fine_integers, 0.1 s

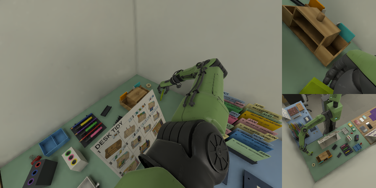R 348 -632 71, 0 0 -100, 94 34 0, 24, tips 15 27 125, 24 66 125, 6 66 125, -10 41 66. Base. Head -49 46. Camera 103 -61 662, 46 -52 -72, -75 -66 0
34784,-63227,7079,-18075,-25684,65,2388,1522,2742,12451,2373,6621,12533,620,6639,12496,-993,4053,6619,0,0,0,-8510,8003

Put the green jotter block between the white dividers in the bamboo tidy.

34760,-63204,7068,-18079,-25685,77,1366,1522,3342,12451,2373,6121,12533,620,6239,12496,-992,3974,6691,-1,1,-1,-8506,8003
